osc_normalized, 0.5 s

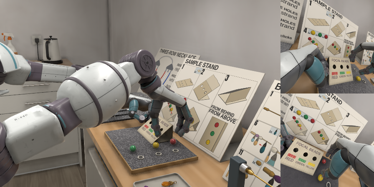R 866 87 71, -1 -1 -100, 86 51 -1, 53, tips 21 22 153, 29 95 155, 6 95 155. L 775 217 30, 48 -67 -57, -81 -58 0, 0, tips 30 -54 100, 26 -60 154, 8 -55 93. Base. Camera 977 -748 419, -23 94 -26, 97 24 0

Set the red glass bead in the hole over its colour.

[0.043, 0.039, -0.039, 0.000, 0.000, 0.000, 0.39, 0.000, 0.052, 0.005, 0.006, -0.064, 0.000, 0.000, -0.060, 0.000, 0.000, 0.000, 0.000, 0.000, 0.000, 0.000, 1.00, 0.000, 0.000, 0.000, 0.002, 0.006, 0.002, 0.000, 0.000, 0.000, 0.000, 0.000, 0.000]
